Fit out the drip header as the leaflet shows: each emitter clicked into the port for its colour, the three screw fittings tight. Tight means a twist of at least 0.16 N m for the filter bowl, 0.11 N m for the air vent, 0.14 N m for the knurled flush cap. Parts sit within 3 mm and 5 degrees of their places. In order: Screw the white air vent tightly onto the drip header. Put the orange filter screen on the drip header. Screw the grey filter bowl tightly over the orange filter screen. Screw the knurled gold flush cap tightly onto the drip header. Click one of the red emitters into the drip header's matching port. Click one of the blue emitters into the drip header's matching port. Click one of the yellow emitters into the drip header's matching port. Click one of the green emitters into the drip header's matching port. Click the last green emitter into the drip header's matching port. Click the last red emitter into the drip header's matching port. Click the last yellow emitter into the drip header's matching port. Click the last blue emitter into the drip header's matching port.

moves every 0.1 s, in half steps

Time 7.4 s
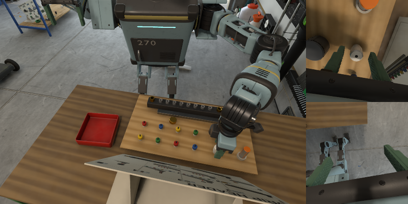C548 R414582427501600500400501507110e366555481 L557650325500600500473500404052e601589387

L500500500500500500460
L500500500500500500460
L500500500500500500466
hold
hold
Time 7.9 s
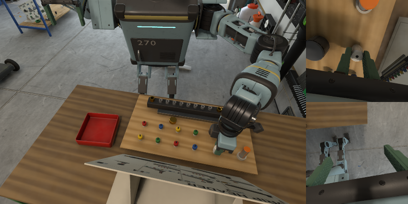C548 R414582427501600500400501507110e366555481 L557650325500600500473500404025e601589387

L500496500
L500484500
L500472500
L501462504500498500500
